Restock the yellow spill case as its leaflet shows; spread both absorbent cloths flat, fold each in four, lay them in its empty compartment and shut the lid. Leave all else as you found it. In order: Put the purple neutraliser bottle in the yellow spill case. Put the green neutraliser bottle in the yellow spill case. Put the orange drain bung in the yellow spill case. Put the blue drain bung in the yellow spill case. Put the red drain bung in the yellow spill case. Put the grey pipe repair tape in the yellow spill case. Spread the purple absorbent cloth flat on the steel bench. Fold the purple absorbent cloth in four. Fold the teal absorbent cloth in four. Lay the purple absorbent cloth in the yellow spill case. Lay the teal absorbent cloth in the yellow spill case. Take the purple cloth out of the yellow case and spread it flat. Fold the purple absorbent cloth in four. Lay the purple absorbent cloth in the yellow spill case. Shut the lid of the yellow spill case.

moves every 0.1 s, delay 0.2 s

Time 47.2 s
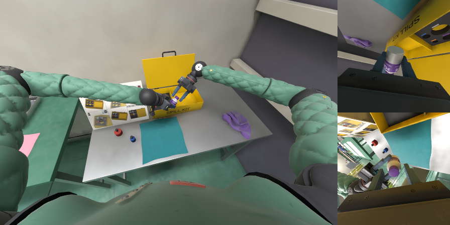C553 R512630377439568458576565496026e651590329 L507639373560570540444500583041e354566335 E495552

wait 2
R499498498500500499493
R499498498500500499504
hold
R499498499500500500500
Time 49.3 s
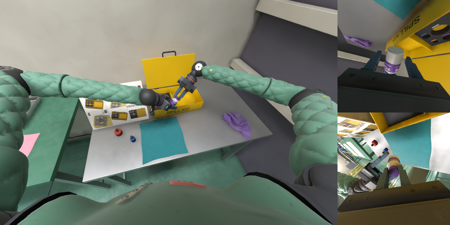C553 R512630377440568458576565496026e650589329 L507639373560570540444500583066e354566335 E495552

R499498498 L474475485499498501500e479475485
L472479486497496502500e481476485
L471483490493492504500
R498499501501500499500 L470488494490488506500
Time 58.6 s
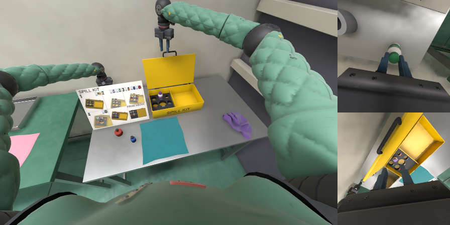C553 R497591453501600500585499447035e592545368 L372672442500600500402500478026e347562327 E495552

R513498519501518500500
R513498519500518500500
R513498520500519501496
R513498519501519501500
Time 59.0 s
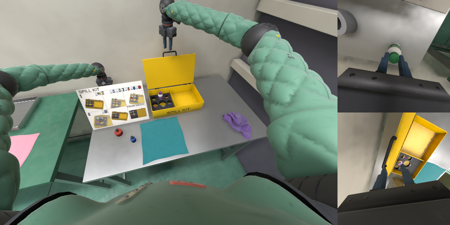C553 R503591463501600499566499424038e590545368 L372672442500600500402500478026e347562327 E495552

R514498520501519500500
R514498520501519500500
R513498519500518500500 L501497499
R513499518500517500500
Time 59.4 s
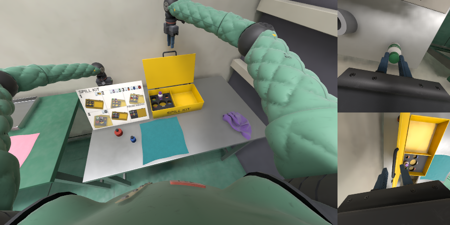C553 R508590472500600500542500409034e586545369 L372672442500600500402500478026e347562327 E495552

R511498516501515500500
R509498511501512500503
R506498505501507500500
hold
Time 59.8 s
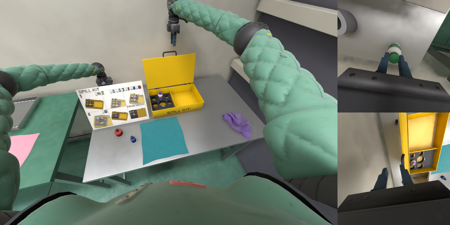C553 R512590478500600500524500403034e582544370 L372672442500600500402500478026e347562327 E495552

R501498499500500500496
hold
hold
R502499498
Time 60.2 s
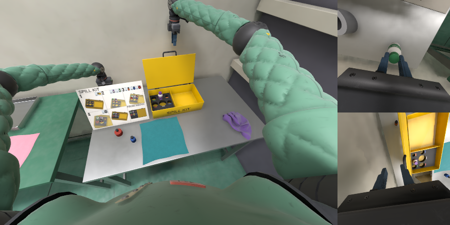C553 R512590479500600500522500402033e581544370 L372671442500600500402500478026e347562327 E495552

hold
hold
hold
hold
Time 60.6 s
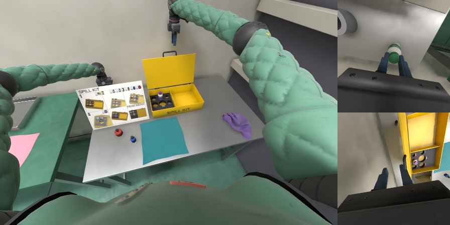C553 R512590478500600500522500402033e582544370 L372671442500600500402500478026e347562327 E495552

R516498496499501502500 L501482499
R533499493498501504505 L501466499
R548499490498502507500 L501451499
R553499489497502508500 L502445498
R556500489497502508500 L502442499e502480503
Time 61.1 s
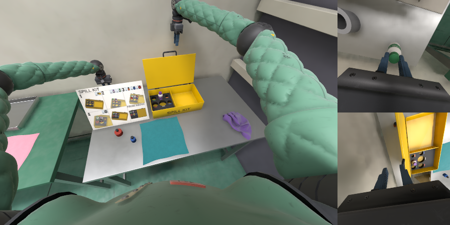C553 R524590476495600498521499402038e595546367 L373660442500600500402500478026e345556325 E495552

R555501489496502508500 L501444499e504481503
R554502489496502508500 L507447498e506482505
R553504489496502508505 L518451497e508485507
R554510489496502508500 L534464496e513488512
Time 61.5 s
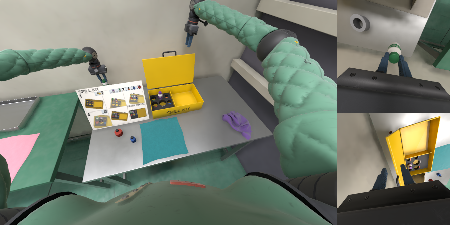C553 R546591472483598494518497402038e613550361 L373637442500600500402500478026e340545322 E495552

R552515489497502509500 L547479494e517495517
R548524488497501509497 L554492493e520500520
R545532488497500508500 L556496493e522501522
R538536489497499507500 L555498493e523501522
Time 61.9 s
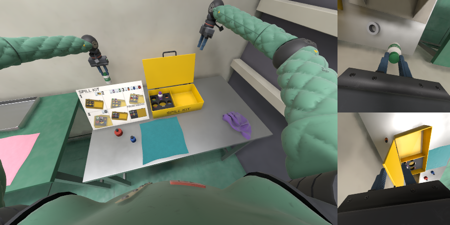C553 R567598467471595490516495401043e629557353 L390627440500600500402500478026e343540324 E495552

R532541489497499506500 L554499492e525502524
R528544489498499506500 L553499492
R527546489498500506500 L555497492
R526546489498500506500 L553498492
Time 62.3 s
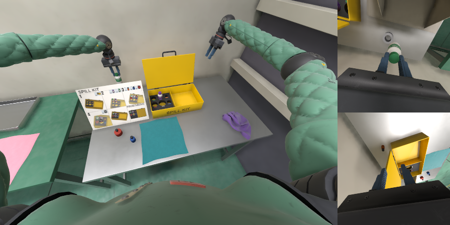C553 R581616463462591486518493402040e636567346 L413627436500600500402500478026e349538330 E495552

R526546490498499506500 L554498492e530503524
R526545490498499506500 L553499492e532503525
R524544490498500506500 L553498493e533503524
R520537491498500505500 L552498493e534505524
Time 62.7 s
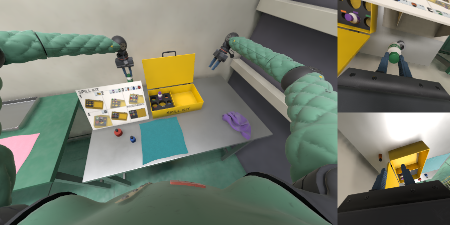C553 R591634459454587483519491402040e640577342 L434627434500600500402500478026e359537338 E495552

R515530492498500503500 L553499492e535505523
R507514495 L549504492e536507523
R502503497 L541511493
L528519495
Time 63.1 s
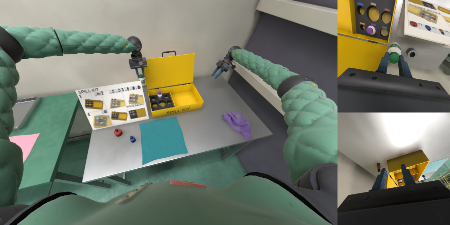C553 R599650456449584481520490403040e639583340 L459628430500600500402500478026e370536345 E495552

L517525497
L508529498
L502531498
L500532498
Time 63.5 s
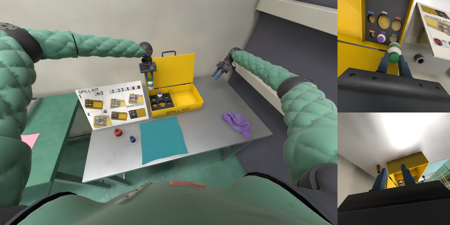C553 R599649456449584481520490403040e639583340 L468639429500600499402500478026e376542349 E495552

R499498498 L499531499
L499529499e515522508
L499526498
L499514498
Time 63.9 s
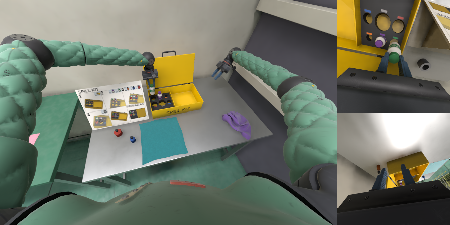C553 R599649456449584481520490403040e639583340 L468651429500600499402500478026e379549350 E495552

L499505499
hold
hold
hold
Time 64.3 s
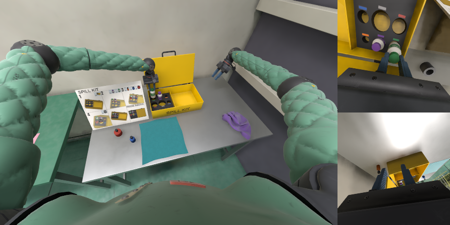C553 R599650456449584481520490403040e639583340 L468657429500600500402500478026e379552351 E495552

hold
L498498498
L497499498
hold
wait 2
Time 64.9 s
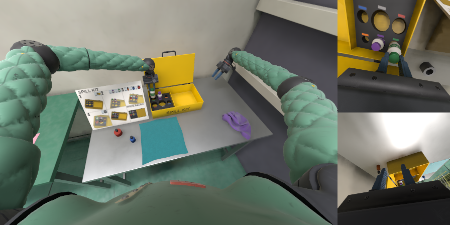C553 R599650456449584481520490403040e639583340 L467657429500600500402500478026e379552351 E495552

L499504501
L498509502
L498511501
L499510500
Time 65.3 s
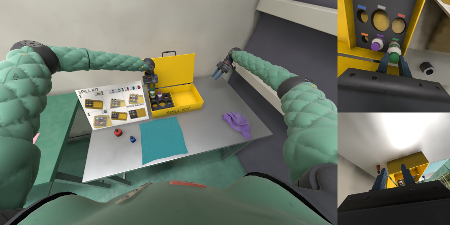C553 R599649456449584481520490403040e639583340 L467660430500600500402500478026e380553351 E495552

L499511499
L499511498
L499514498
L499516499
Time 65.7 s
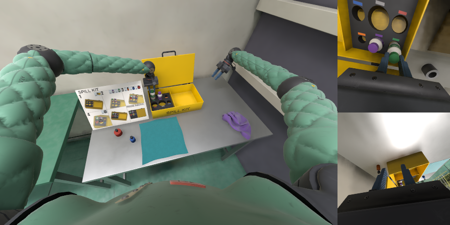C553 R599650456449584481520490403040e639583340 L467664430500600499402500478026e381556351 E495552

L500510499
hold
L499498499
hold
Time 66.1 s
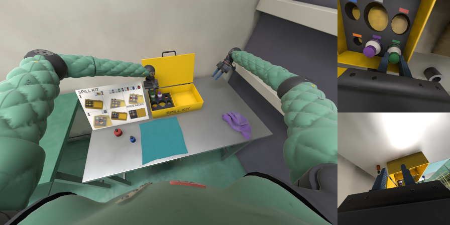C553 R599650456449584481520490403040e639583340 L467670430500600500402500478026e382559351 E495552

L499498498500500500514
L500498499500500500511
hold
L499499499
L499496498
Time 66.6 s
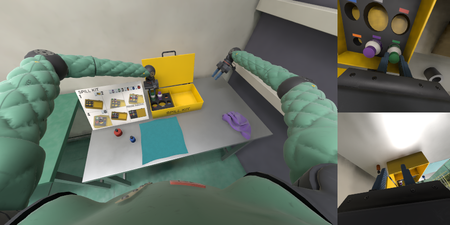C553 R599649456449584481520490403040e639583340 L467670430500600500402500478037e382560352 E495552

L499483498
L499466499e503487502
L499453499e501479501
L499446499e500478500
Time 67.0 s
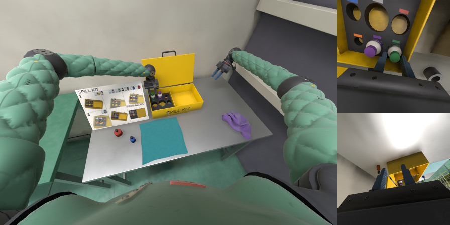C553 R599649456449584481520490403040e639583339 L467663429500600500402500478037e380555351 E495552

L499444498e498478498
L498443499e499478498
L499442499500500500500e503478500
L499443497500500500504e501477498
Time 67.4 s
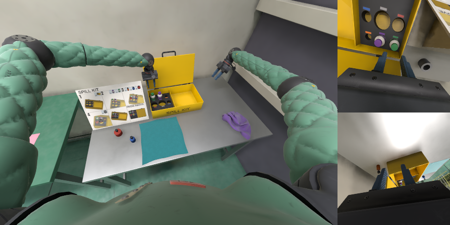C553 R599650456449584481520490403040e639583340 L467641430500600500402500478037e376543349 E495552

L496449488500497500500
L491459476500493500500
L487473463500488500500
L484486454499483500503
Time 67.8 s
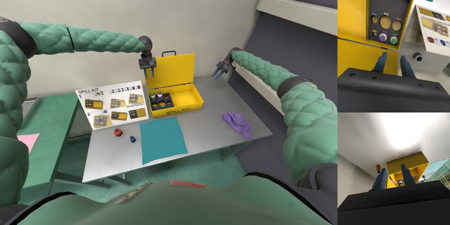C553 R599650456449584481520490403040e639583340 L466622427500600500403500475041e371531345 E495552

L482495449499481500500e475495482
L482498447500481500503e475495481
L482500446500481500500e475497480
L483500446499481500503e474499479
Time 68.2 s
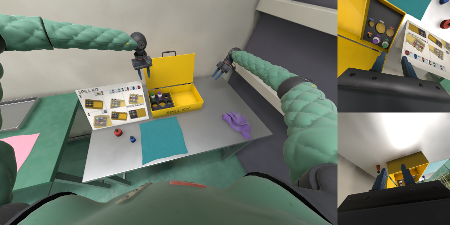C553 R599649456449584481520490403040e639583340 L459616405500600501414500450047e357526335 E495552

L483500446499481499500e476501479
L482499446499481500503e475500477
L481500444499481500500e476502476
L482500446499481500503e477503476
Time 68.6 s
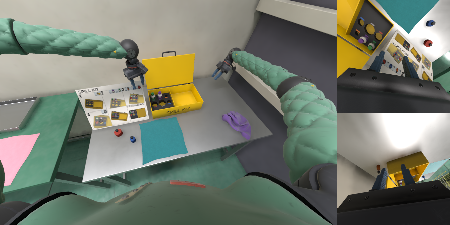C553 R600650456449584481520490403040e639584340 L452617386500600501428501430053e344524323 E495552

R499498499 L482500446499481500500e477503475
L482500445500481500503e477504473
L483501448500481500500e477506473
L484506451499482500500e480509476
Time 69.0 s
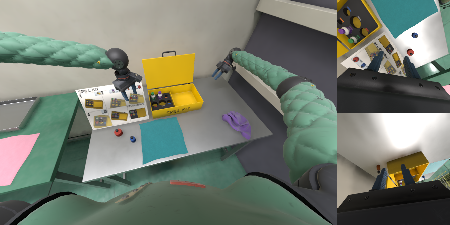C553 R600650457449584481520490403040e639584341 L443617360500600501454501411059e333524310 E495552

L487518460499486500500e485514484
L490532469499490500500e492520494
L494545482e499525506
L497551493500498500500e506526515
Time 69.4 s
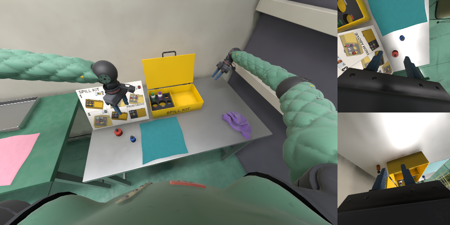C552 R600649457449584481520490403040e639584342 L438624344500600500474500403059e325529302 E495552

L499553498e508527518
L499553499e510527519
L500544499
L500533498
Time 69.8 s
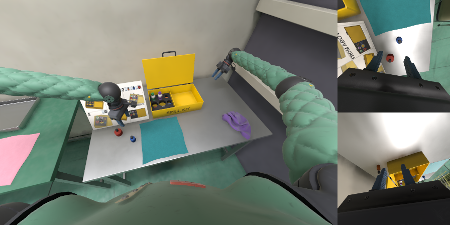C553 R600650457449584481520490403040e639584341 L437644342500600500476500403059e327540307 E495552

L499518498
hold
hold
hold
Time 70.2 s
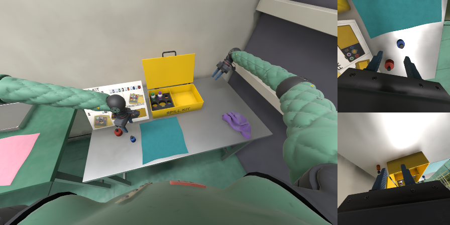C553 R600650457449584481520490403040e639584341 L437657342500600500476500403059e329546309 E495552

L500499499
hold
hold
L500500499
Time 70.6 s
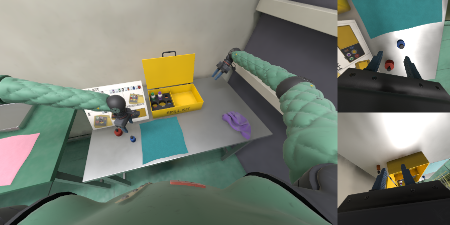C553 R600650457449584481520490403040e639584341 L437657342500600500476500403059e329546310 E495552

hold
hold
hold
B501497504
B502487515
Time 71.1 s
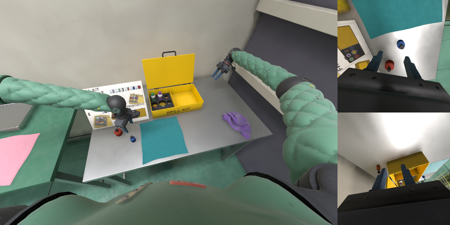C553 R600650457449584481520490403040e639584341 L438657342500600500476500403059e329546310 E495552

B503474529
R502500499500499501500 B504464540
B505458545
B506457546
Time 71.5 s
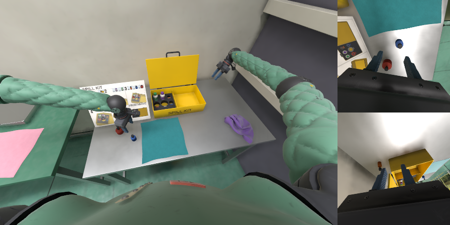C552 R601649457449584481520490403040e640584342 L438657342501600500476500403059e331546311 E495552

B505464540
R497497499 B503474530
B501487515
hold
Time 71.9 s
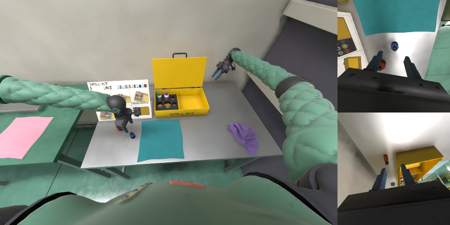C553 R599651457448583480521490403040e636584341 L436657342500600500476500403059e326546309 E495552

hold
hold
hold
hold
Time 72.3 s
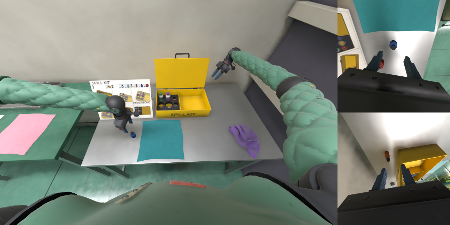C552 R600649457449584480521490403040e640584342 L437657342500600500476500403059e329546310 E495552

hold
hold
hold
hold
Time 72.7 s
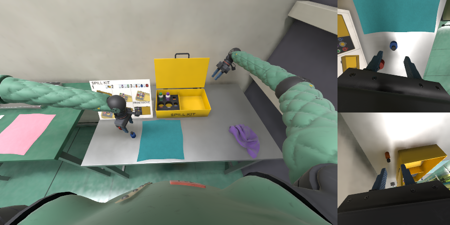C553 R600650457449583480521490403040e638584341 L437657342500600500476500403059e328546310 E495552

hold
R495510498 L498508499
R491523498 L497516500e501519502
R487534498 L497520500
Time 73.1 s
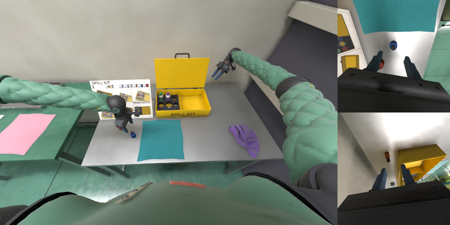C552 R599651457449584481521490403040e638584342 L437658342500600500476500403059e329546310 E495552

R485534499 L498518499
R481528499 L499510499e502514502
R478520498 Le500511500
R475511498
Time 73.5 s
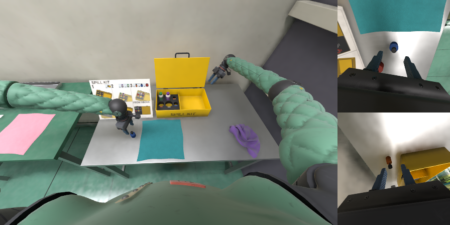C553 R592667457449583480521490403040e633591343 L437666342500600500476500403059e328554309 E495552

R473509498
R474504500
R476503500500501500500
R486502499
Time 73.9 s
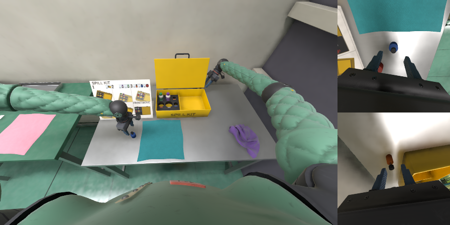C553 R583670457449584480521490403040e629594345 L437666342500600500476500403059e328555309 E495552

hold
hold
hold
hold
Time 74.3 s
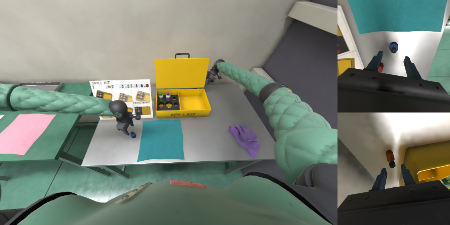C553 R579671457449584481520490403040e628595345 L437666342500600500476500403059e328555309 E495552

R499498499
R498498498
hold
hold
hold
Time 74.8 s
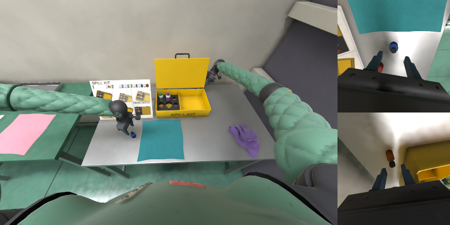C553 R579671457448583481520490403040e628595345 L437666342500600500476500403059e328555309 E495552

R497506498
R493514498
R492519497
R493518496
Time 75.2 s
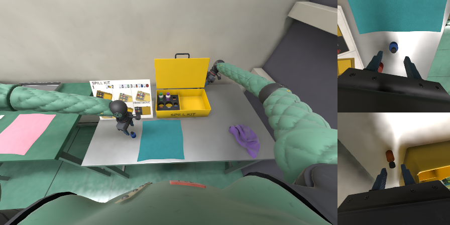C553 R577675457448583481520490403040e627596345 L437666342500600500476500403059e328555309 E495552

R496511497
hold
hold
R500497498500500500470
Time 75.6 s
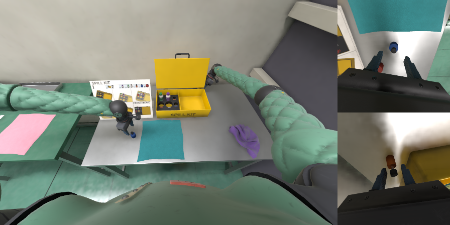C553 R576680456448583481520490403040e625599345 L437666342500600500476500403059e328555309 E495552

hold
hold
hold
hold
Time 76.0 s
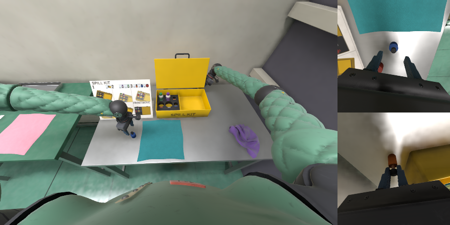C553 R576680457448583480520490403017e625599346 L437666342500600500476500403059e328555309 E495552

hold
R503487500
R508475501501500500504
R518472501
R525478499
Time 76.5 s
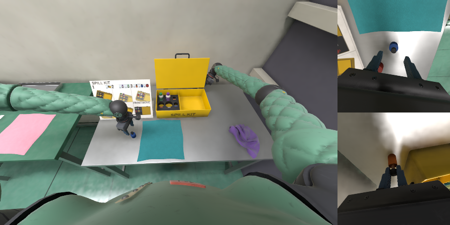C553 R577675457449584481520490403016e627596345 L437666342500600500476500403059e328555309 E495552

R529484496
R529485494500501500500
R523484489500505500500
R515481483501511500500
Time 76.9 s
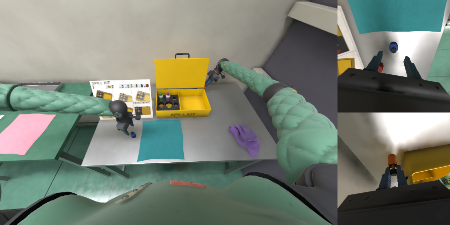C553 R590667456448584482519490402017e633593342 L437666342500600500476500403059e328555309 E495552

R505478475501516500500
R500475469502518500500
R496475467502519500500
R492476470502519500500
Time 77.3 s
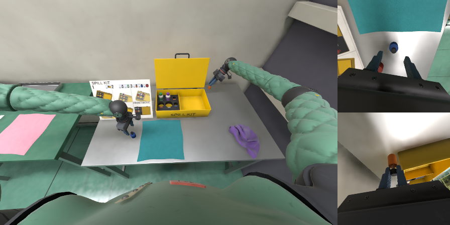C553 R592658445447584496495493400017e651589328 L437666342500600500476500403059e328555309 E495552

R486479474501520501500
R481482477501520501500e520488480
R476485482501519500500e512491488
R472488485501519500500e506495494 L499499499
